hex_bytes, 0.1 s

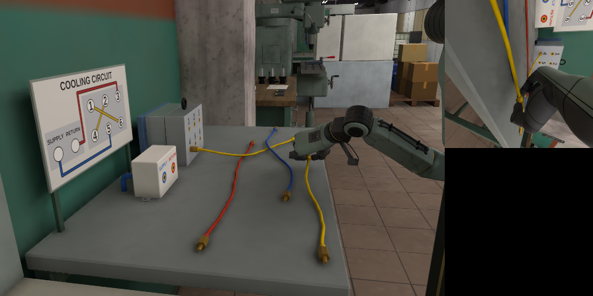R 274 399 1131, 16 63 76, -98 4 17, 4, tips 22 39 128, 24 71 130, 8 53 78, -13 50 70. Base. Camera 1277, -1 30 95, 100 3 0

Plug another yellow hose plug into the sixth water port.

7958B082A76480F776FFF7FF8177F18017E57F280080D7FD800800800800800800
